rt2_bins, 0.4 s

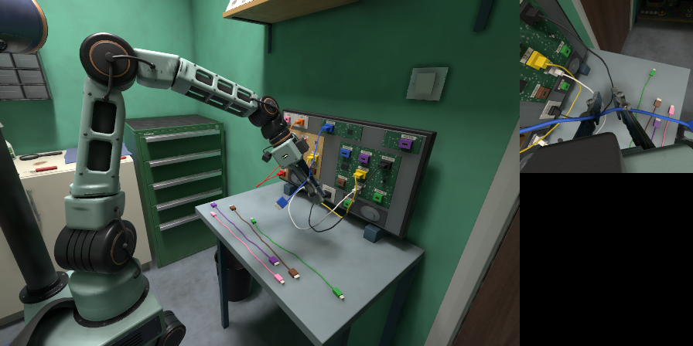R 539 -190 180, 32 -51 -80, -89 -46 -6, 25. Base. Camera -14 -516 488, 65 67 -37, 72 -69 2

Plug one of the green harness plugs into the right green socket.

0 97 100 110 135 133 73 209 128 128 128
